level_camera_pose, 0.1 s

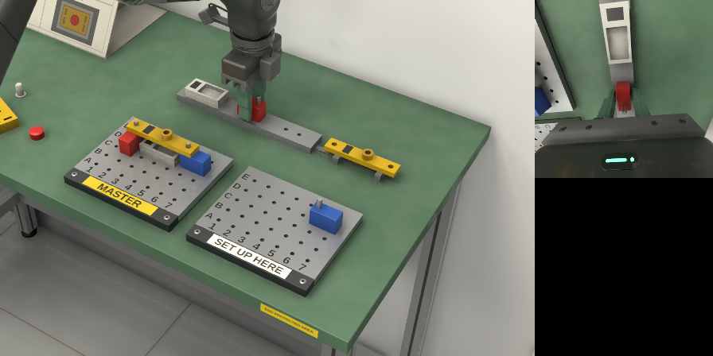R -8 902 1147, 0 100 0, 52 0 85, 29. Base. Camera 1836, 1 68 73, 100 -2 0
R498725537500600500552500585029 B500500500

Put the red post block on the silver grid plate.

R498725537500600500552500585011
